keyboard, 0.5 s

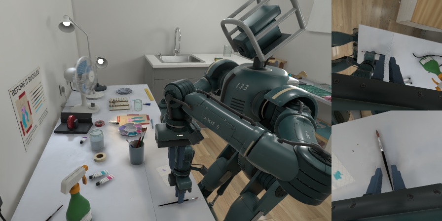R 76 657 622, 0 100 0, 26 0 -97, 22. L 41 384 484, 1 100 0, -98 1 -22, 12. Base. Camera 685, 1 42 91, 100 -3 0

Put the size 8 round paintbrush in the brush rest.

R> f17
